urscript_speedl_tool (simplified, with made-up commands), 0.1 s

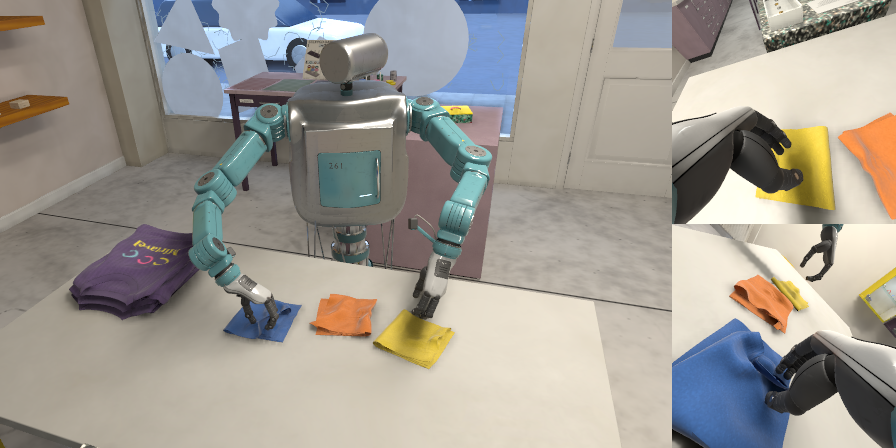R -219 789 950, 3 100 -1, 94 -3 -35, 30, tips 15 24 124, 21 68 126, 4 70 125. L 164 718 914, -33 90 30, 7 -29 95, 34, tips 15 -22 124, 21 -71 125, 4 -71 125. Base. Camera 1618, -2 48 88, 100 4 0

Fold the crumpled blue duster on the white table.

right: speedl(in_tool([0.001, -0.006, 0.000, -0.04, 0.02, 0.03]), a=5)
right: rq_move(196)
right: set_thumb([0.000, 0.010, 0.000])
right: set_index([0.000, -0.015, 0.000])
right: set_middle([0.000, -0.027, 0.000])
left: speedl(in_tool([0.000, 0.000, 0.000, 0.00, 0.00, 0.00]), a=5)
left: rq_move(164)
left: set_thumb([0.000, 0.000, 0.000])
left: set_index([0.000, 0.000, 0.000])
left: set_middle([0.000, 0.000, 0.000])
set_base([0.000, 0.000, 0.00])
